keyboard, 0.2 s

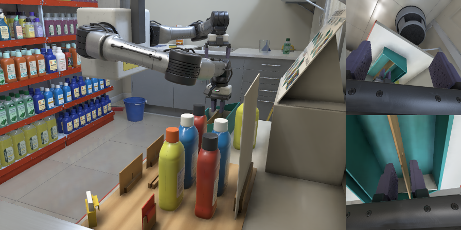R 196 377 1187, 1 100 1, -92 0 40, 22. L 222 192 1478, 0 100 0, 100 0 6, 94. Camera 461, 1 32 95, 100 -2 0

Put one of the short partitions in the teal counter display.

R> a16 r22 s19 z8
